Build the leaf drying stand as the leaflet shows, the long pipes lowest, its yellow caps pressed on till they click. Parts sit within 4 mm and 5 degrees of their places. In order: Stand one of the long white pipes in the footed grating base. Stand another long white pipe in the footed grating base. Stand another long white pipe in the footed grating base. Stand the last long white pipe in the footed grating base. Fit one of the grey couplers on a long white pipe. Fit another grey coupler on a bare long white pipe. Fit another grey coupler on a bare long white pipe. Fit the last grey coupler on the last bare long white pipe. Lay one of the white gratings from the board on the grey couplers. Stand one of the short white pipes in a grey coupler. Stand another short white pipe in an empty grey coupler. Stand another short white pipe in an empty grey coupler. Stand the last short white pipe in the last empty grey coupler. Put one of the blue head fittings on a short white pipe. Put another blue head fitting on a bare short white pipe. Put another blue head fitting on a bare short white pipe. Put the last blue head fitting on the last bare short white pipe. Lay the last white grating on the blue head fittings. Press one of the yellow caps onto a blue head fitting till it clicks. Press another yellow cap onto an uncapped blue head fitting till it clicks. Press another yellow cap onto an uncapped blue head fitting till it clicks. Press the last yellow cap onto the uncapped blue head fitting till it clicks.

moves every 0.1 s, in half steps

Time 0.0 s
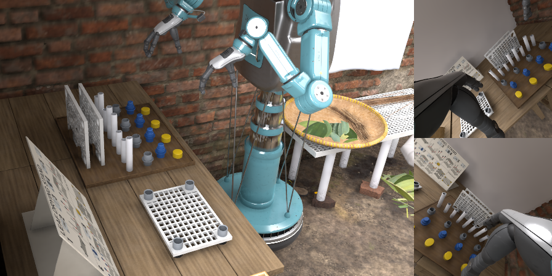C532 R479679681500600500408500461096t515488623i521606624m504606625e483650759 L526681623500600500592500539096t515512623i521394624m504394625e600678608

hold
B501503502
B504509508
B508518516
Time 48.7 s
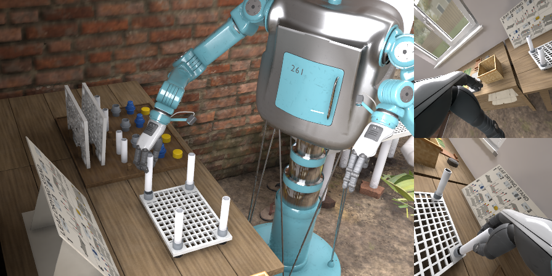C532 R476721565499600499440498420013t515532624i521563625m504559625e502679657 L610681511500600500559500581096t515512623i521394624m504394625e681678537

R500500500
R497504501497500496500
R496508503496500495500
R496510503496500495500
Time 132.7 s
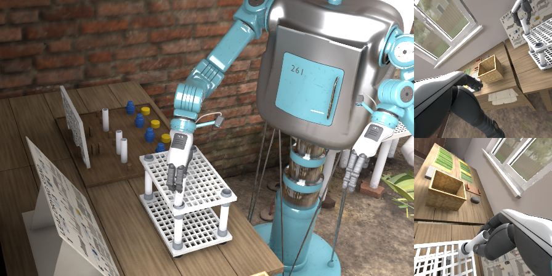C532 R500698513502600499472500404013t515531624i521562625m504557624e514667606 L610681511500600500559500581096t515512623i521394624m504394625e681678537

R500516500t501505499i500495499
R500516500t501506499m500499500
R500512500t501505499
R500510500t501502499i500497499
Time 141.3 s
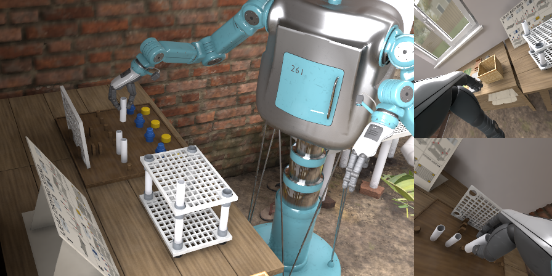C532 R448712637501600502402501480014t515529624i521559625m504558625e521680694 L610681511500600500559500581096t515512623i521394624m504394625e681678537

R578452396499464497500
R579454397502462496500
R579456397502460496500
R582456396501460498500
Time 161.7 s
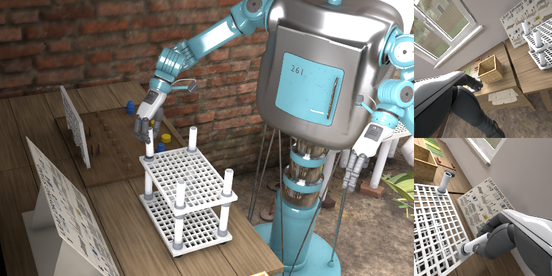C532 R476696564501600500440500420014t515531624i521561625m504561626e494671653 L610681511500600500559500581096t515512623i521394624m504394625e681678537

R500504500500500504500
R500508500501500507500
R500510500501500507500
R501510498
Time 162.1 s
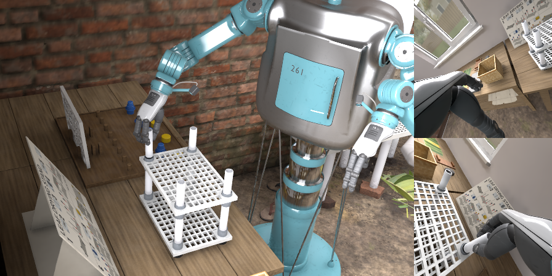C532 R476697564497600500440498420014t515531624i521561625m504561626e495671654 L610681511500600500559500581096t515512623i521394624m504394625e681678537

R503510499500500500500
R500510500
R500510500
R500510500
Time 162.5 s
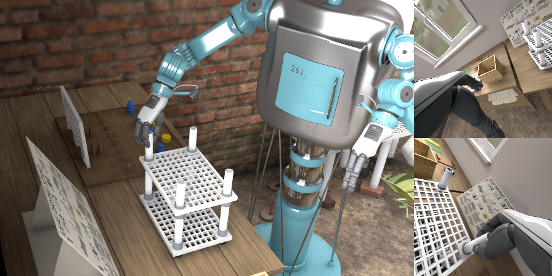C532 R476699564497600500440498420014t515531624i521561625m504561626e496672654 L610681511500600500559500581096t515512623i521394624m504394625e681678537

R500512500
R499512502
R500510500
R500510500
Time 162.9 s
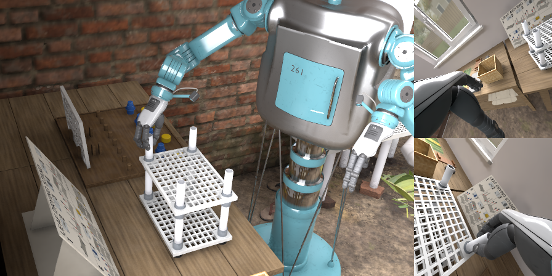C532 R476701564497600500440498420014t515531624i521561625m504561626e496673654 L610681511500600500559500581096t515512623i521394624m504394625e681678537

R500510500
R500510500
hold
hold
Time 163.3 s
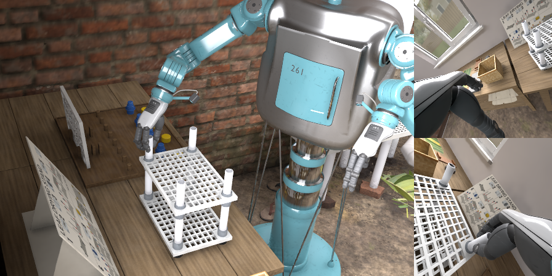C532 R476703564497600500440498420014t515531624i521560625m504561626e496673655 L610681511500600500559500581096t515512623i521394624m504394625e681678537

Rt500507498i499496498m501496498
Rt500508498
Rt500509498i499496499
Rt500505499i500498500m500498500
R499502502t500499500i501500500m499500500
Ri500501500m500501500
Rt500498500i500502500m500502500
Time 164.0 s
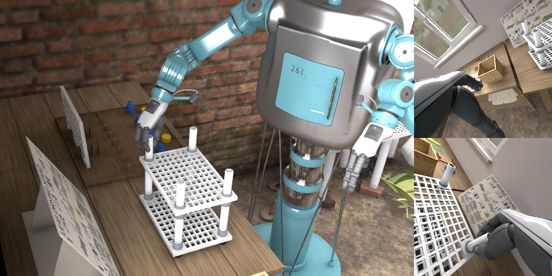C532 R476703564497600500440498420016t515530625i521561625m504561626e496673655 L610681511500600500559500581096t515512623i521394624m504394625e681678537

R500500500t500498500i500503500m500503500
R500496500t500497500i500503500m500503500
R500486500t500492500i500508500m500509500
R500474500t500491500i500510500m500511500
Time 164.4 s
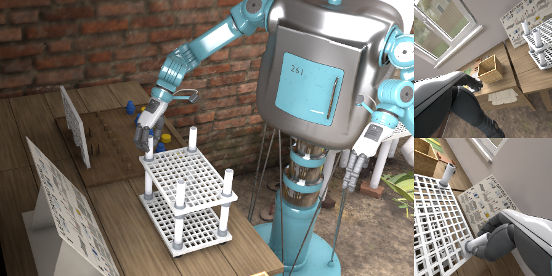C532 R476702564497600500440498420025t515526625i521566625m504566626e496673655 L610681511500600500559500581096t515512623i521394624m504394625e681678537

R500460500
R498444504500502500500t500497500
R495442522500506500500i500502500
R489454555500512500500
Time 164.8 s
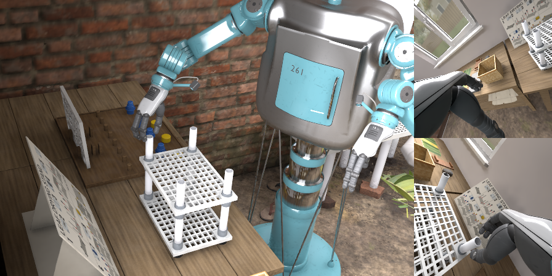C532 R476692566497600500439498421040t515519625i521574625m504575626e494670654 L610681511500600500559500581096t515512623i521394624m504394625e681678537

R480474589500518500500
R475488616501524498500
R474498622501528498500
R475506616501528498500e506444616
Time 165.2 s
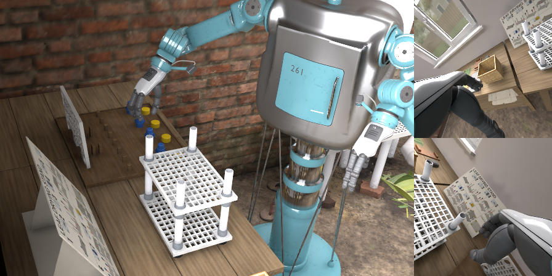C532 R471688588497600500427498432040t515519625i521574625m504575626e493663675 L610681511500600500559500581096t515512623i521394624m504394625e681678537

R476512605501526498500e508428613
R478514597500526500500e525460590
R481516592500526500500e549516566
R478520597501528498500e565542557
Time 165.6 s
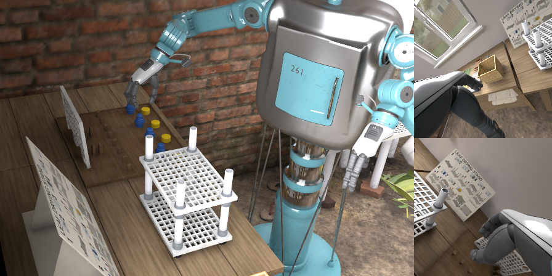C532 R467691609498600499415498447040t515519625i521574625m504575626e499657694 L610681511500600500559500581096t515512623i521394624m504394625e681678537

R473530610501534498500
R470540625501540498500
R469548631503542499500
R468552628503544499500
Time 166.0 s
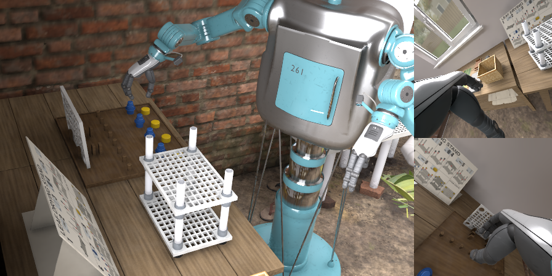C532 R461698634499600499404499471040t515519625i521574625m504575626e517666706 L610681511500600500559500581096t515512623i521394624m504394625e681678537

R469556626503542499500
R470560625502542501500e572522522
R471564623500540500500e563516518
R471564623501540498500
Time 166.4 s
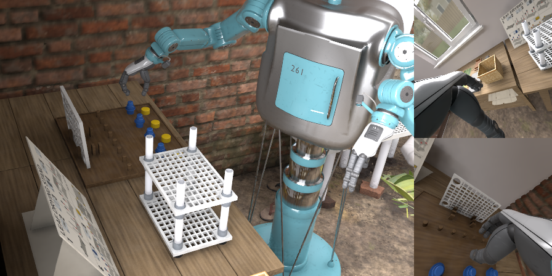C532 R455710660499600500400499501040t515519625i521574625m504575626e532671711 L610681511500600500559500581096t515512623i521394624m504394625e681678537

R472564621501538498500
R471566618500536500500
R472568617502532501500
R474570613502530501500
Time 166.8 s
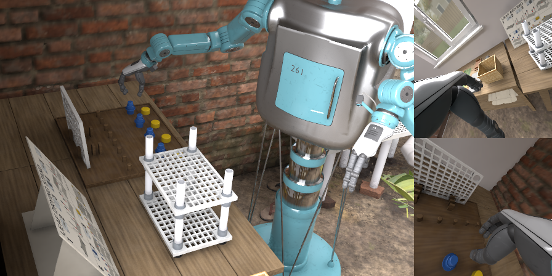C532 R449723686500600500404500527040t515519625i521574625m504575626e539674711 L610681511500600500559500581096t515512623i521394624m504394625e681678537

R479572600500526500500e500510491
R483566579500520500500
R488552548
R494538520
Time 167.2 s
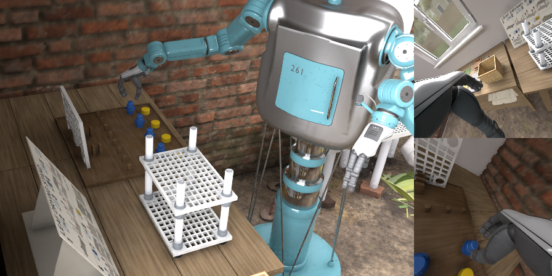C532 R445736703500600499409501540040t515519625i521574625m504575626e538675709 L610681511500600500559500581096t515512623i521394624m504394625e681678537

R499520506
hold
R500502500500502500500
hold
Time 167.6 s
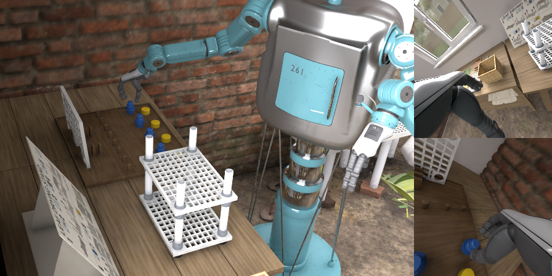C532 R445739704500600500409500541040t515519625i521574625m504575626e538676708 L610681511500600500559500581096t515512623i521394624m504394625e681678537

Rt500501500m500499500
R500502500t500506500i500496500m500494500
R500508500
R500516500t500505500i500496500m500494500
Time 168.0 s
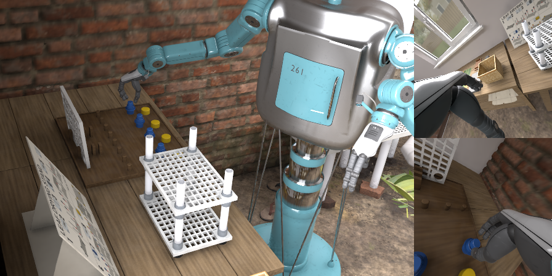C532 R445740704500600500409500541031t515524625i521571625m504569626e538677708 L610681511500600500559500581096t515512623i521394624m504394625e681678537

R500522500t500505500i500496500m500494500
R500522500t500504500i500496500m500494500
R500518500t500505500i500496500m500494500
R500510500t500505500i500496501m500494500
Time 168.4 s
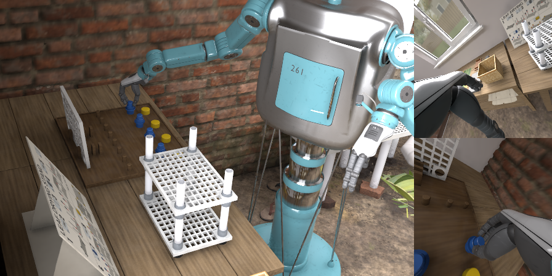C532 R445744704500600500409500541020t515529625i521566625m504562626e538678706 L610681511500600500559500581096t515512623i521394624m504394625e681678537

Rt500505500i500496501m500494500
Rt500499500i500494500m500499499
Rt500499499i500492499
Rt500504499i500497499m500497499
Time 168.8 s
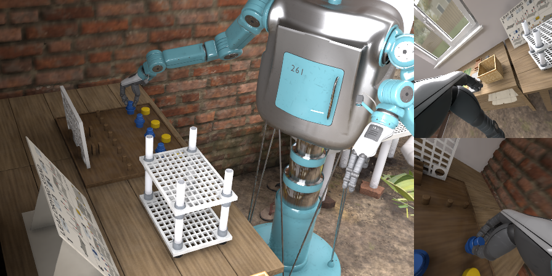C532 R445744704500600500409500541018t515528625i521561626m504561625e538678706 L610681511500600500559500581096t515512623i521394624m504394625e681678537

Rt500510498i500497499m500496499
Rm500496499
R500498500t501510498i499496499
R501486498500498500500m500495498
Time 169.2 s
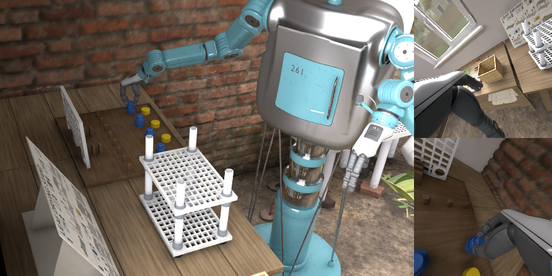C532 R445744704500600500409500541016t515530625i521562626m504561626e538678706 L610681511500600500559500581096t515512623i521394624m504394625e681678537

R503470490500496500500
R509450466500492500500i500495498
R519436435500486500500m501494498
R526432408500480500500t500509498
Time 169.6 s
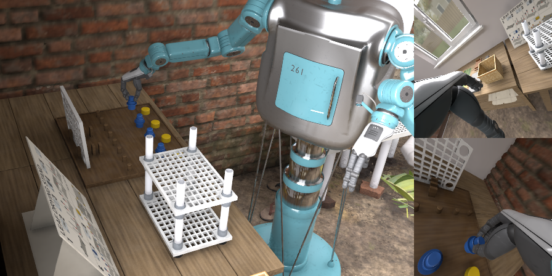C532 R448732694500600500406500534016t515530625i521561626m504560626e540676708 L610681511500600500559500581096t515512623i521394624m504394625e681678537

R532434392500476500500t500510498e502488513
R535438383501472498500
R537442379501470498500m500494497
R535444378498470499500
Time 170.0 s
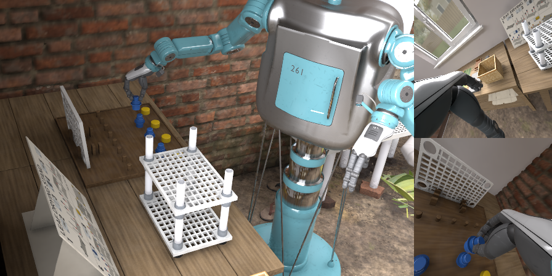C532 R455720670500600501401500514015t515530625i521561625m504561626e539675710 L610681511500600500559500581096t515512623i521394624m504394625e681678537

R535446378498468499500
R536446376499466497500e448492486
R536446376501464498500e437488482
R536448376500464500500e428488473
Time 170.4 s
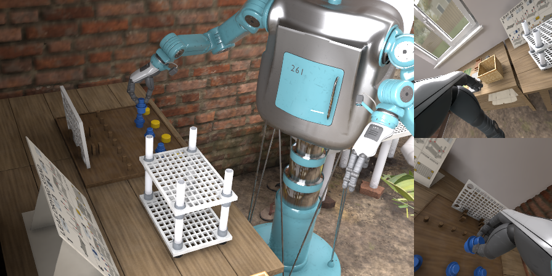C532 R462708644500600501401500490015t515530625i521561625m503560626e529673707 L610681511500600500559500581096t515512623i521394624m504394625e681678537

R536448376498464499500
R536448376498462499500
R535448378498462499500
R537450379499462497500
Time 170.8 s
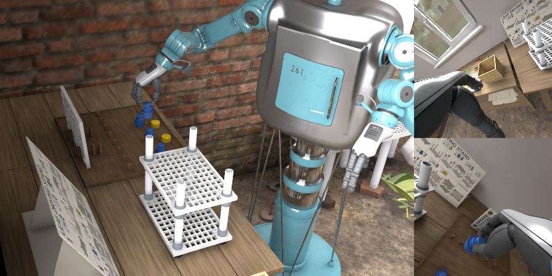C532 R470698618500600501407500463015t515530625i521561625m503560626e512670697 L610681511500600500559500581096t515512623i521394624m504394625e681678536

R536450376499462497500
R536452376498462499500
R537454375498462499500
R538456373498462499500
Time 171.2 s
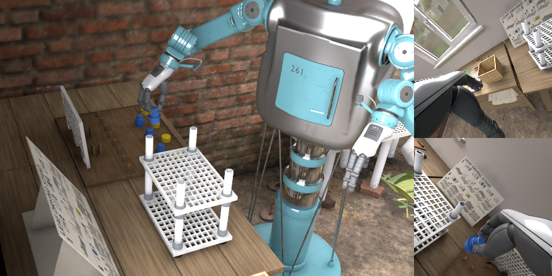C532 R478688592500600501420501439015t515530625i521561625m503560626e497668677 L610681511500600500559500581096t515512623i521394624m504394625e681678536

R536458372498462499500
R537462370498464499500m501493497
R540466369498464499500
R540470369497466501500
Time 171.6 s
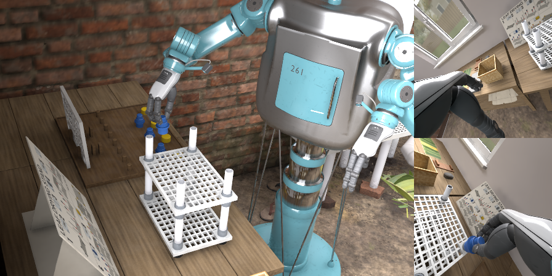C532 R485680565500600502439502421015t515530625i521561625m504561626e494669649 L610681511500600500559500581096t515512623i521394624m504394625e681678536

R540474369497468501500
R538480368498470499500
R539484367498470499500
R539490367497472501500
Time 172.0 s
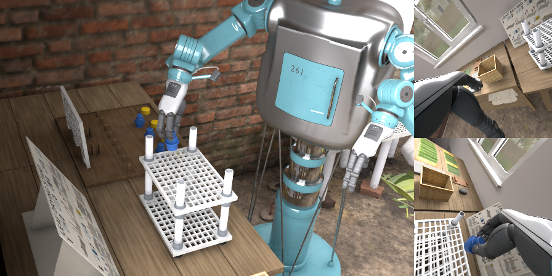C532 R493676537500600502458502409015t515530625i521561625m504561626e497664624 L610681511500600500559500581096t515512623i521394624m504394625e681678536

R539498371497474501500
R535510383497478501500
R529520402497484501500
R519528438497492501500
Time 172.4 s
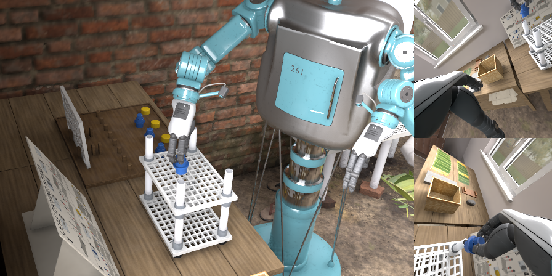C532 R500678514500600502471502404015t515530625i521561625m504561626e506656606 L610681511500600500559500581096t515512623i521394624m504394625e681678536

R510528469
R501518489
R499508497498500499500
hold
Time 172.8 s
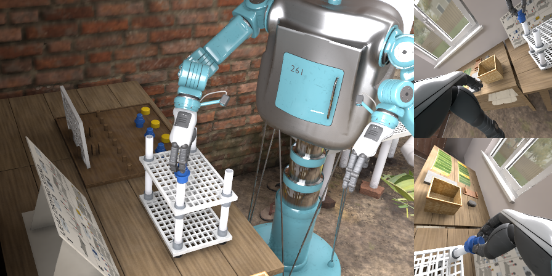C532 R501682512500600501472501404015t515530625i521561625m504561626e509656603 L610681511500600500559500581096t515512623i521394624m504394625e681678537

hold
hold
R499502502500500504500
R501504503500500509500
R501508503500500509500
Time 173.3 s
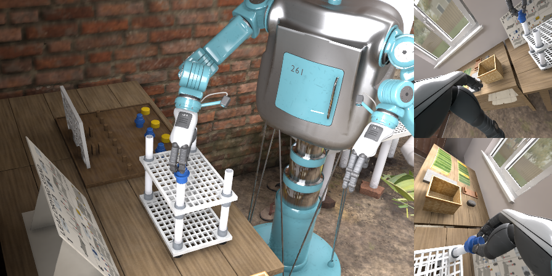C532 R500682512497600501472500404015t515530625i521561625m504561626e509657604 L610681511500600500559500581096t515512623i521394624m504394625e681678537

R502510501
R500510500501500503500
R500510500
R500510500
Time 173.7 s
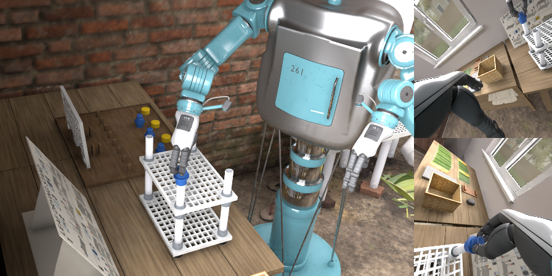C532 R500684513494600501472499404015t515530625i521561625m504561626e509658604 L610681511500600500559500581096t515512623i521394624m504394625e681678537

R500510500
R500510500
R500512500
R500512500
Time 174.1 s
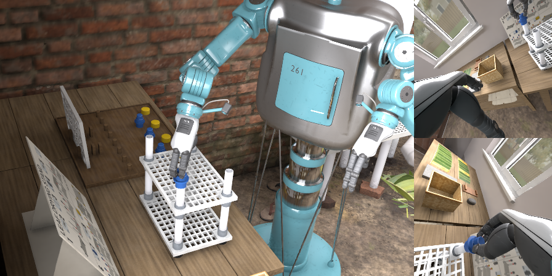C532 R500686513494600501472499404015t515530625i521561625m504561626e509659605 L610681511500600500559500581096t515512623i521394624m504394625e681678537

R500510500
R500510500
R500510500
R500506500
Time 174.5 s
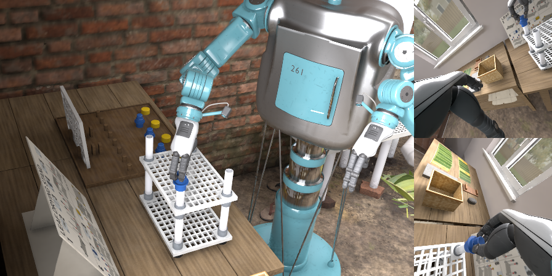C532 R500688512494600501472499404015t515530625i521561625m504560626e509660605 L610681511500600500559500581096t515512623i521394624m504394625e681678537

R500506500
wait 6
Rt501507498i500497499m500495498
R499504502t500502500i500499500m500499500
R499502502t500499500i500501500m500501500
Rt500499500i500501500m500502500
R500500500t500498500i500502500m500503500
R500496500t500497500i500503500m500503500
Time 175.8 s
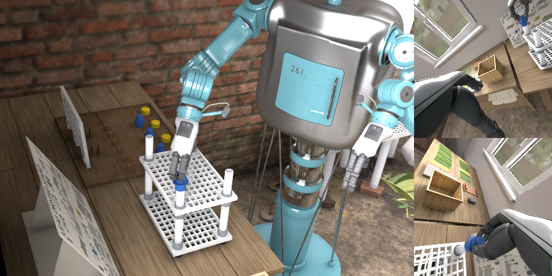C532 R500688513494600501472499404020t515528625i522563625m504563626e509660605 L610681511500600500559500581096t515512623i521394624m504394625e681678537

R500486500t500494500i500507500m500507500
R498474504t500491499i500511500m500511499
R494464524500506500500
R486464552500510500500
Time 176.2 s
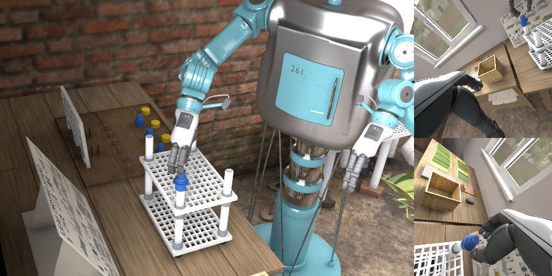C532 R500682516494600501469499405039t515520624i522574626m504573625e508659606 L610681511500600500559500581096t515512623i521394624m504394625e681678537

R477476583498516499500t500499500
R468488608499522497500
R465498622501526498500
R465506626501528498500
